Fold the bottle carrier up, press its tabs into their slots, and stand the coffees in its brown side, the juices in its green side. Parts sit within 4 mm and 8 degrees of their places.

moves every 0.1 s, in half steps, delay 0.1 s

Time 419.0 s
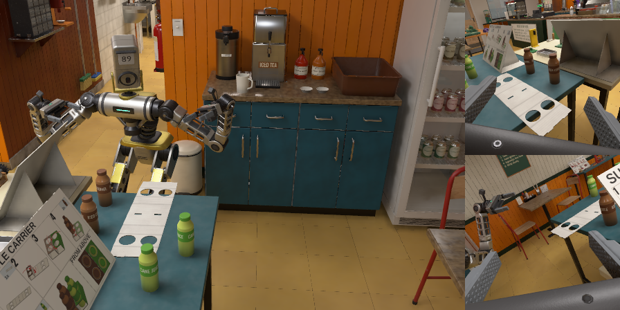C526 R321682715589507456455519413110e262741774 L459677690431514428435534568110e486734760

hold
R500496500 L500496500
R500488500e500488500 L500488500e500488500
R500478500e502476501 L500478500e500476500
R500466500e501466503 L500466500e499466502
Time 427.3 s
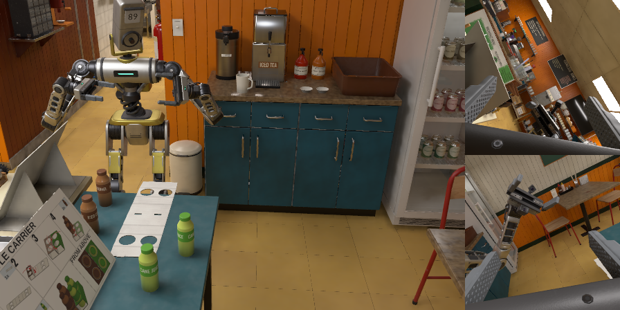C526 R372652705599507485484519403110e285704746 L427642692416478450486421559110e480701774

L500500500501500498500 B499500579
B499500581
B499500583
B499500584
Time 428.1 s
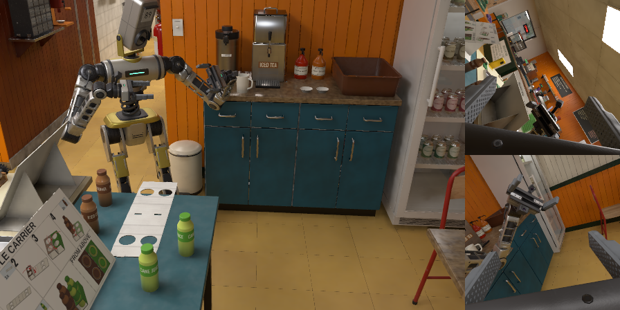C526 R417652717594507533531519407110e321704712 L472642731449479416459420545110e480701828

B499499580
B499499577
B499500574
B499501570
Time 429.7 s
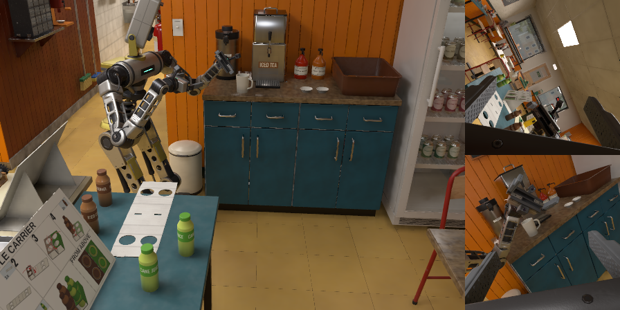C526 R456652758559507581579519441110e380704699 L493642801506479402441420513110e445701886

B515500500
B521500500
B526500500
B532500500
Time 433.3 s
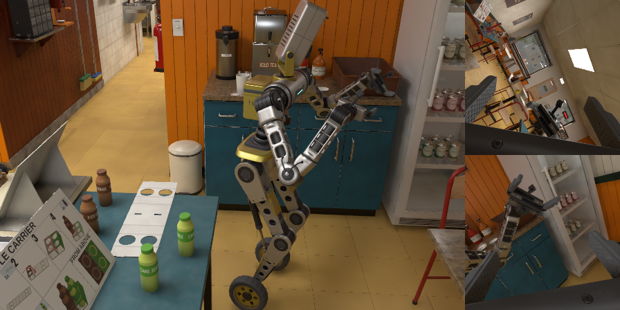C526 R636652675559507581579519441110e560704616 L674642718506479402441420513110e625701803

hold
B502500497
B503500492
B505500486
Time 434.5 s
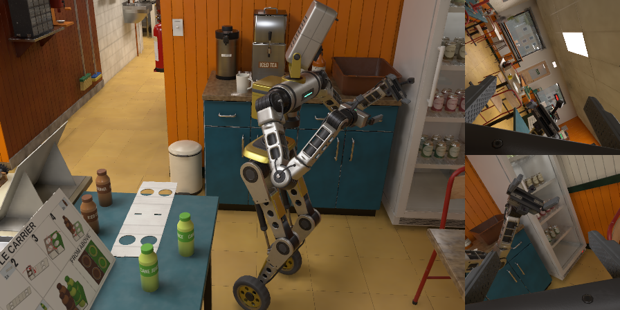C526 R636652655572507569567519428110e552704611 L681642691489479403444420524110e649701783

B521499440
L499500497 B522499436
B523499433
B524498430
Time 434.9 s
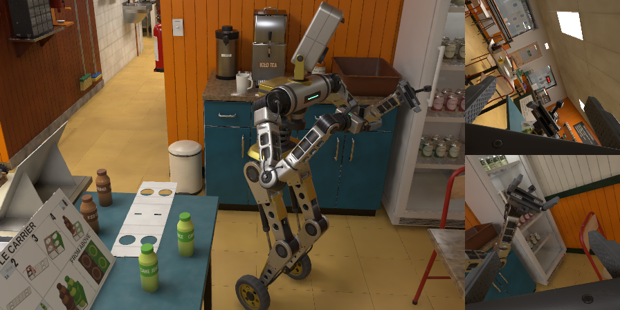C526 R632652637583507555553519418110e540704609 L682642664472479406449420533110e666701761

B526498426
B527498423
B528498421
B528498419
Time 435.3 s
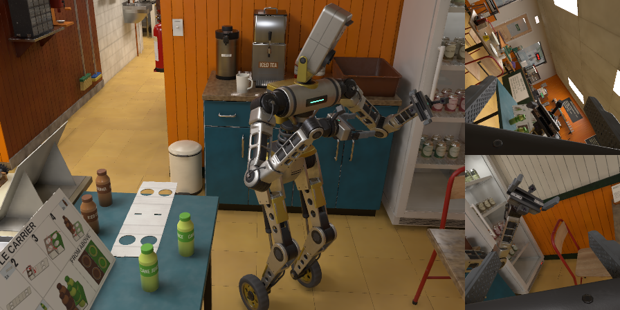C526 R621652616593507536534519408110e526704609 L676642632452479415458420543110e682701729

B528498416
B529498415
B530497414
B530497413
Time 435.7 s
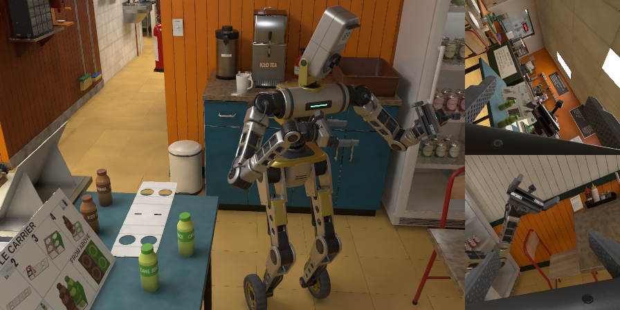C526 R602652594599507508507519402110e506704614 L659642594430479432471421554110e692701681

R498502499 L498500499500502500500 B530498413
B530498413
R500500500 B530498413
B530497414
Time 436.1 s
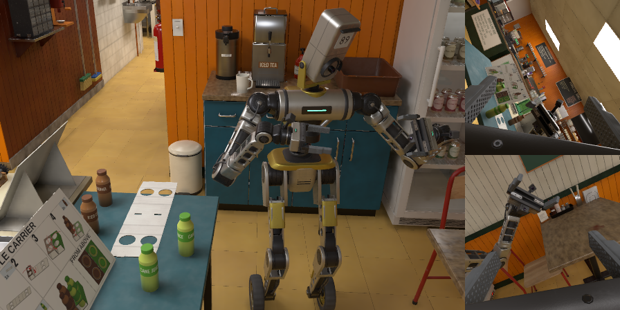C526 R582652580599507486484519403110e495704621 L638642567416479450485421559110e690701649

B529498415
B529498417
B528498418
B527498421
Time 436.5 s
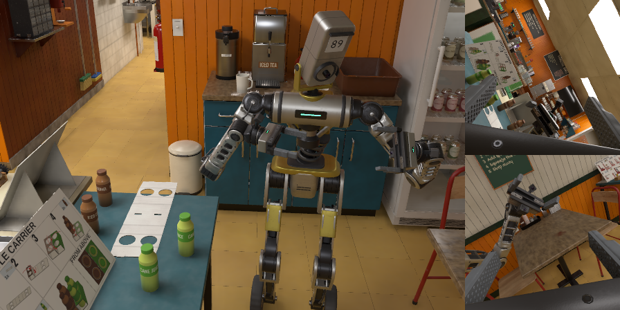C526 R554652570591507458458519411110e480704635 L603642542405479476502421561110e675701601

B526498423
B526498426
B525498429
B523499433
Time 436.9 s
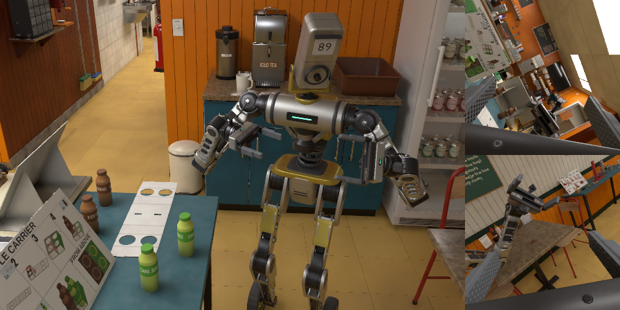C526 R532652568580507441441519422110e475704645 L575642531402479496514421559110e660701578

R502500501 B522499436
B521499440
L502500501500498500500 B519499445
L502500501e496506505 B517499449
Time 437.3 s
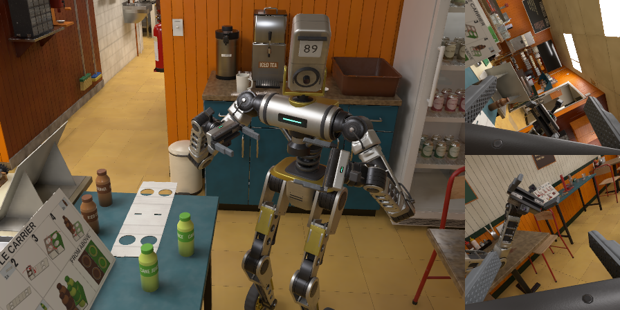C526 R510652571566507425425519436110e470704659 L544642525404479516527420554110e635701551

Le494504504 B516499454
B515500459
R501500498 B513500464
L503500499 B510500469
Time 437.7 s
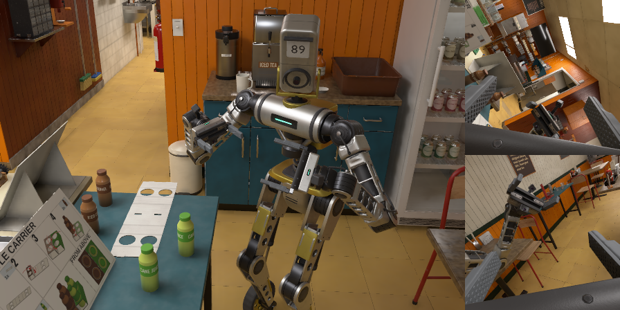C526 R498652574556507418418519446110e469703665 L526642524406479527533421551110e621701542

B508499474
B507500480
B505500486
R501500498 B503500492
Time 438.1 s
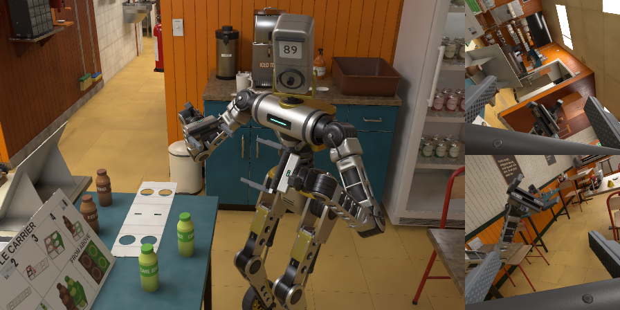C526 R490652577549507413414519453110e468703671 L513642526409479535537421548110e609701534

hold
hold
hold
R480520495505504503460
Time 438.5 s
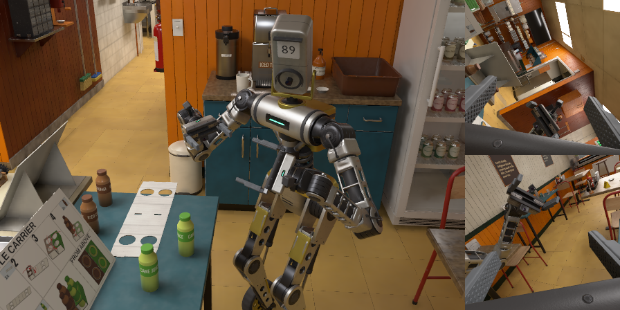C526 R489652578548507413414519454110e468703671 L512642526409479536537421548110e609701534

R454542489511508505460
R428568483515512510460
R410584479521516512480
R400594478523518513500
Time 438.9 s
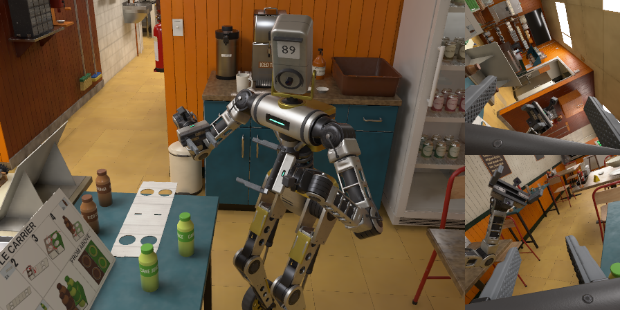C526 R480660576543515411411519459056e468703674 L512642526409479536537421548110e609701534

R395598478524520514500
R393600477526520515500
R393598477526520515500
R392596479524520514500e490492480
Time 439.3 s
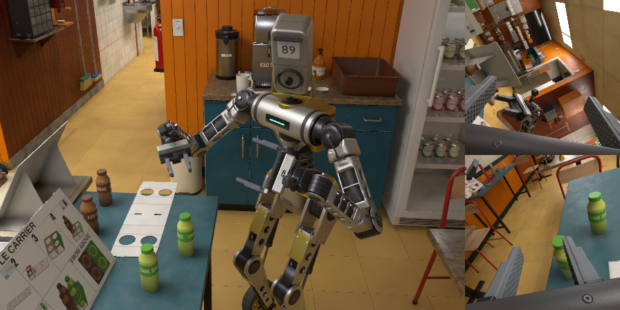C526 R455683570527537411404514477050e465700675 L512642526409479536537421548110e609701534

R392596479524522514500
R393598477526522515500
R395596478523520516500
R402596482522518515500
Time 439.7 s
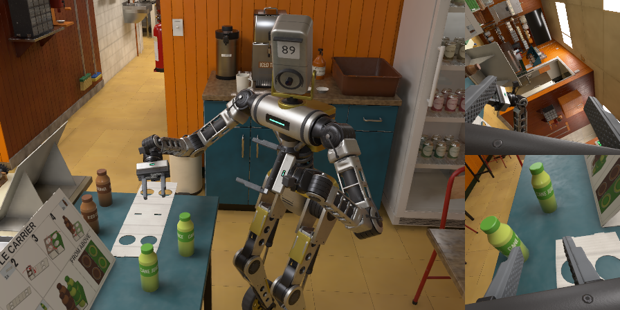C526 R435702566511553416401508492050e463698670 L512642526409479536537421548110e609701534

R417592484519516511500
R447576490512510508500
R480558495505506504500
R496532498
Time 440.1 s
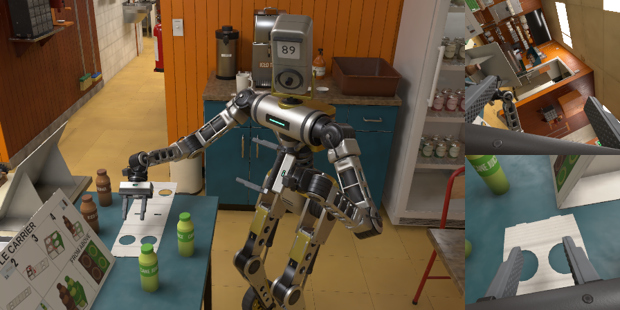C526 R418721563499564423400501502050e462696662 L512642526409479536537420548110e609701534

hold
R500498500500500500500
hold
R501502498
R509520491
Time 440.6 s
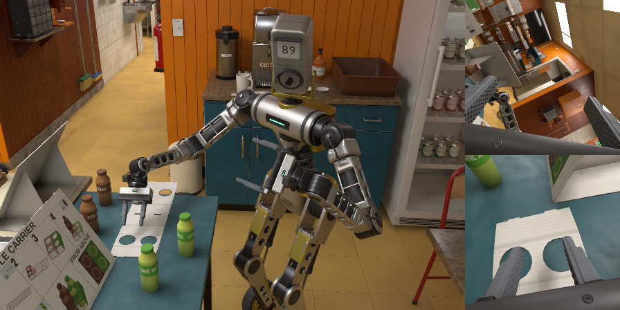C526 R417725563497564423400500503050e463697662 L512642526409479536537421548110e609701534

R519542485
R521554484
R519552485
R511540490
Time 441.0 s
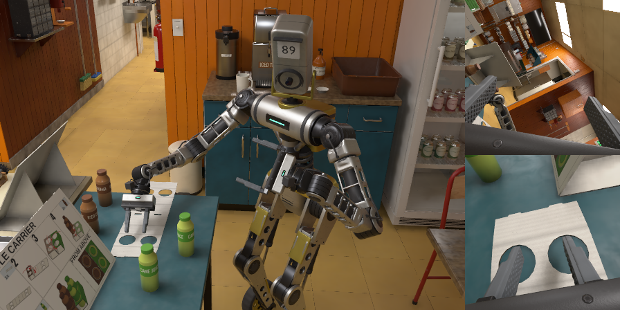C526 R420733560497564423400500503050e465700660 L512642526409479536537421548110e609701534

R505528498
R502514501
R499506502
hold
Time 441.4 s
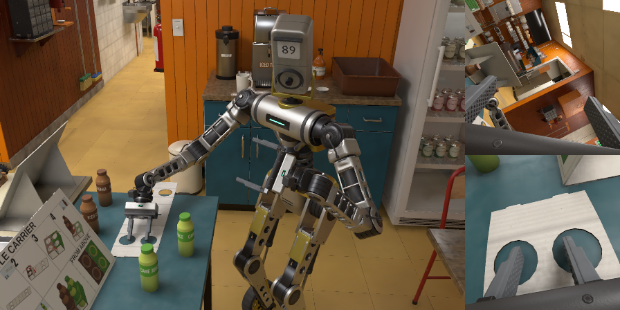C526 R422738559497564423400500503050e467701659 L512642526409479536537421548110e609701534

hold
R499506502503500499460
R499506502503500499460
R500506500502500501460
R501506498500500500482
